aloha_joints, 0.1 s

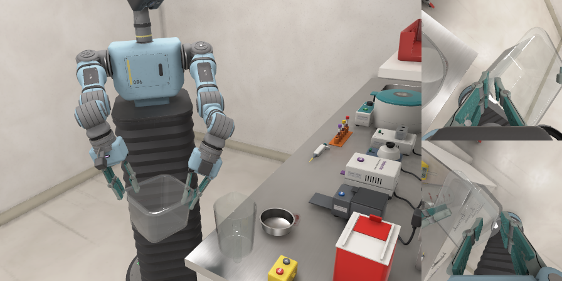R joints 70 -8 38 12 -105 -159, 562 -83 198, 2 25 -97, -16 -95 -25, 36. L joints 62 -3 38 26 -91 -2, 583 83 147, 13 -46 -88, -15 -88 44, 11. Torso joints 487. Camera 1411 38 708, -90 13 -42, 16 99 -5
[1.087, -0.046, 0.664, 0.453, -1.583, -0.040, 0.09, 1.228, -0.142, 0.655, 0.208, -1.827, -2.783, 0.30, 0.487]

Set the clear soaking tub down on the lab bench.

[1.040, -0.023, 0.764, 0.479, -1.637, -0.030, 0.00, 1.288, -0.118, 0.663, 0.251, -1.866, -2.782, 0.30, 0.487]
